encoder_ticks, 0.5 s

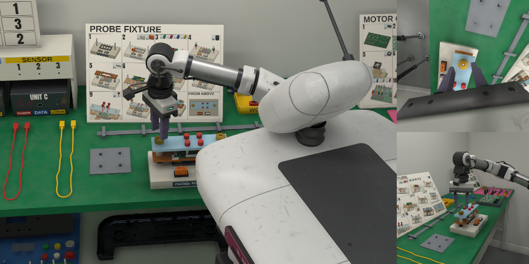R joints 40 106 -77 98 -72 100 -38, 724 100 139, 0 1 -100, 99 17 1, 38. Torso joints 501. Camera -642 568 1205, 74 -32 -60, -37 -93 3
2505,3249,1177,3165,1226,3183,1612,38,501

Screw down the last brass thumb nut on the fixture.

2524,3309,1253,3159,1301,3242,1628,70,500
